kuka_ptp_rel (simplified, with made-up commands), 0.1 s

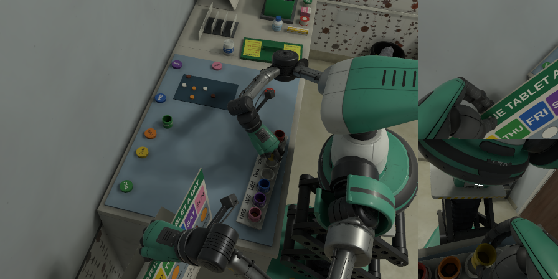R joints 84 36 -71 115 120 -99 -51, 297 -58 95, -20 -24 -95, -77 64 0, 31, tips 15 25 124, 24 71 126, 6 70 125, -10 43 56, -22 41 51. L joints 135 82 -79 89 96 -88 -2, 495 461 365, 14 -2 -99, -97 20 -14, 0, tips 15 -39 124, 23 -54 125, 6 -53 125, -10 -43 56, -22 -42 51. Torso joints 168. Base. Camera 335 755 1172, 13 -59 -79, -97 -25 2

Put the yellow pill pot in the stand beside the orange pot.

R: GRIP(16.2)
